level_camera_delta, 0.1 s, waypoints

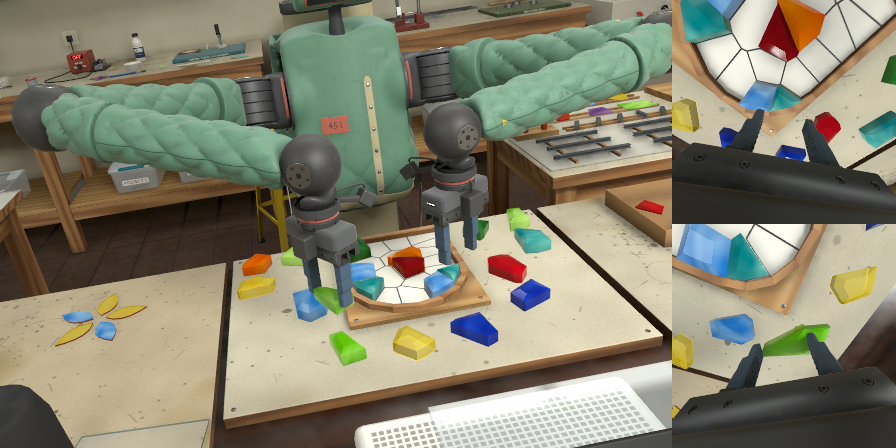R -74 487 777, 0 100 -1, 68 0 -73, 61. L 143 496 876, 0 100 0, 78 0 62, 55. Camera 1371, -6 43 90, 99 13 0

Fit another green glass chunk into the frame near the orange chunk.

R546496564501474499490 L563502459499475500500
